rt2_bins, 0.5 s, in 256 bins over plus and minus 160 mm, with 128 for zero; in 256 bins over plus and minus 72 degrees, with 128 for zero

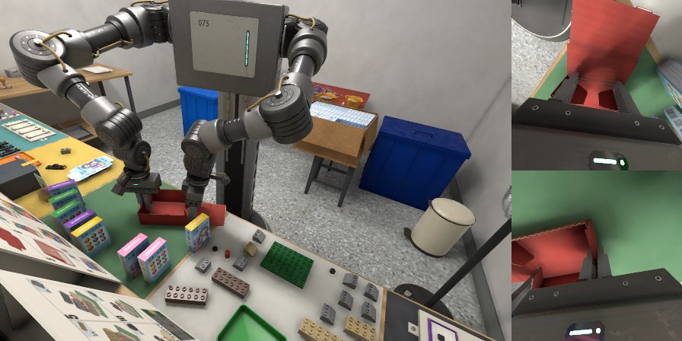R 443 -163 31, 0 0 -100, 23 -97 0, 6. L 407 -13 20, 4 -15 -99, 97 23 0, 64. Base. Camera 935 256 592, -81 -11 -57, -20 98 8

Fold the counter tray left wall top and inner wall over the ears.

0 128 128 128 128 128 128 241 119 164 129 140 131 128 106 128 128 128
